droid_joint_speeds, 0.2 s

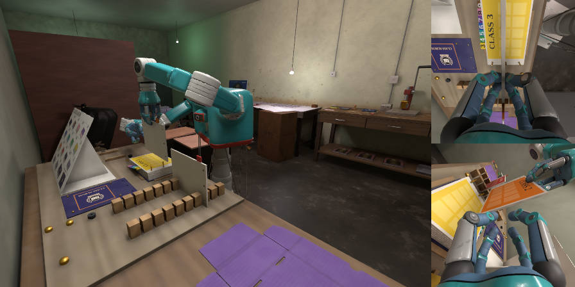R joints 60 12 -39 66 126 -61 -7, 471 121 157, -29 96 -6, 87 29 39, 28, tips 0 -20 123, 20 0 123, 0 21 123, -21 0 123. L joints 93 71 -60 109 -70 104 -53, 414 264 241, 1 0 -100, -41 -91 -1, 3, tips 0 9 122, 8 0 122, 0 -8 123, -10 0 122. Torso joints 404. Base. Camera 452 1148 410, -32 -90 -30, -94 34 -1

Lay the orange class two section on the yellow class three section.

[0.12, -0.22, 0.12, -0.31, 0.10, -0.25, -1.21, 0.78, 0.000, 0.000, 0.000, 0.000, 0.000, 0.000, 0.000, 0.000, 0.000, 0.000, 0.000, 0.000, 0.11, -0.02, -0.14, -0.03, 0.07, -0.06, 0.00, 1.00, 0.000, 0.000, 0.000, 0.000, 0.000, 0.000, 0.000, 0.000, 0.000, 0.000, 0.000, 0.000, 0.001, 0.000, 0.000, 0.00]
